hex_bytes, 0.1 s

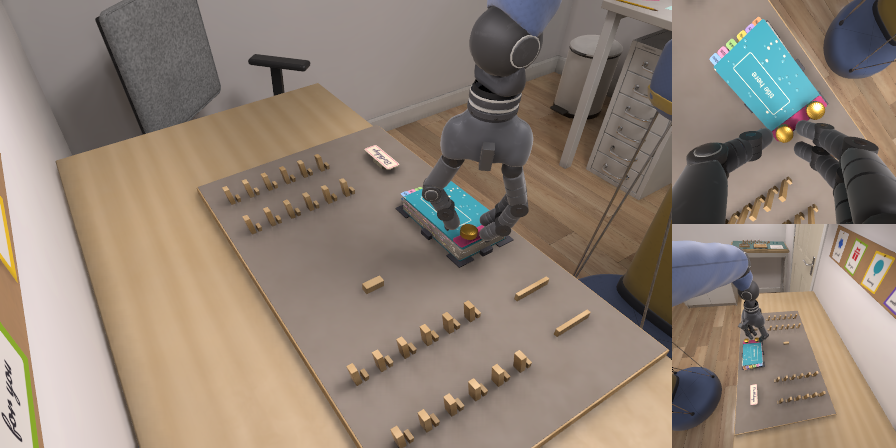R 179 487 546, 0 100 0, 98 0 -21, 28, tips 0 -26 177, 15 25 178, -15 25 178. Base. Camera 571, -2 67 75, 100 3 0

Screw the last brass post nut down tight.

7FB7FC8047FC7FB5ABD0F800800800800800800800800800800800800
